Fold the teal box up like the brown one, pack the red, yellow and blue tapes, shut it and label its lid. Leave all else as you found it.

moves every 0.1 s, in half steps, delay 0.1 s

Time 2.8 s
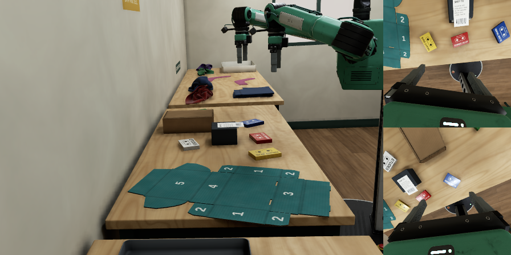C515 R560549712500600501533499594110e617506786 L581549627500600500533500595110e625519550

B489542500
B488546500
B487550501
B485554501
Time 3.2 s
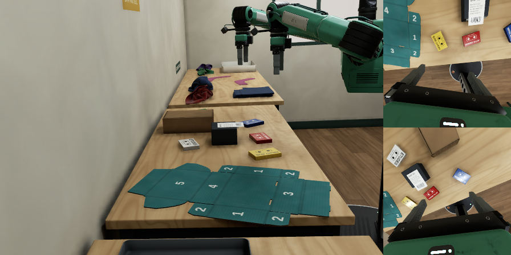C515 R558549692500600501533499594110e616506768 L580549607500600499533500595110e624519532

B485557500
B484559500
B484562501
B483564501
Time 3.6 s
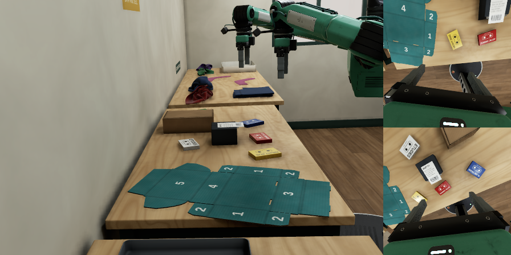C515 R556549666500600501533499594110e614506742 L578549581500600500532500595110e622519507

B482566500
B482567501
B482569501
B481570501
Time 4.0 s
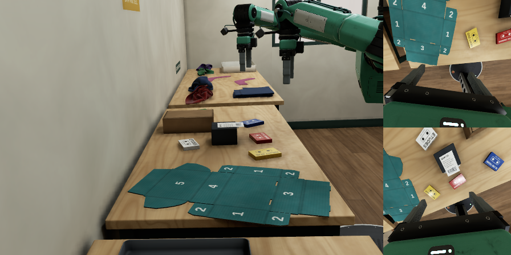C515 R554549636500600501533499594110e611506713 L576549551500600500532500595110e620519477

B481571500
B481570501
B481570501
B481569501
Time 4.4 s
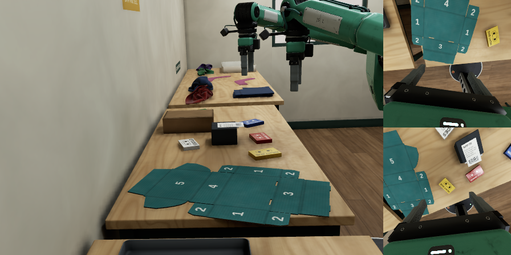C515 R551549604500600501533499595110e608506681 L574549519500600500532500595110e618519446

B482568500
B482567500
B483565500
B483563501
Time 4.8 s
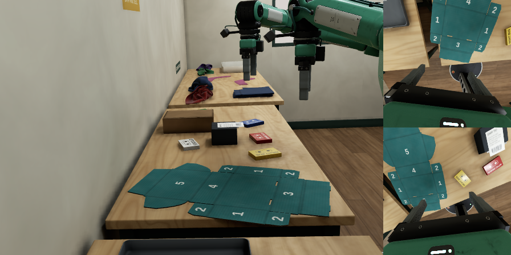C515 R549549574500600501533499595110e606506651 L571549489500600500532500595110e616518415

B484561501
B485559501
B486555500
B486551500
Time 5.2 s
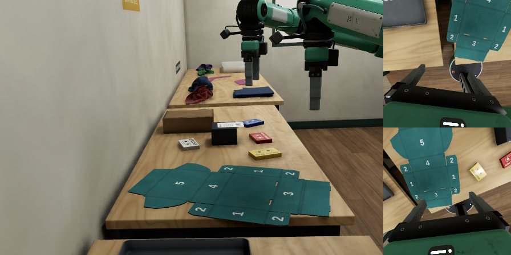C515 R547549546500600501532499595110e604506623 L570549462500600500532500595110e614518387

B487548501
B488545501
B489540500
B490536500
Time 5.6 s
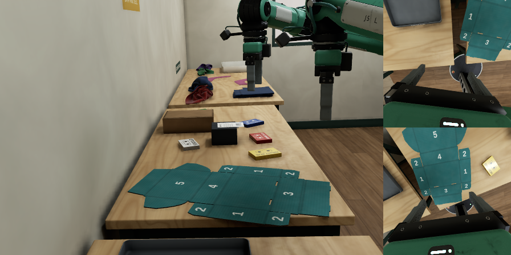C515 R545549525500600501532499595110e602506601 L568549440500600500532500595110e613518365

B492531500
B493527500
B494522500
B495517500
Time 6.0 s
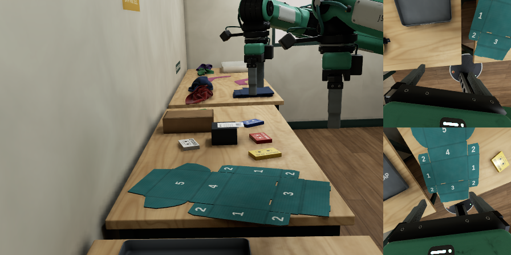C515 R544549512500600501532499595110e601506587 L567549427500600500532500595110e612518351

B497512501
B498507501
hold
hold
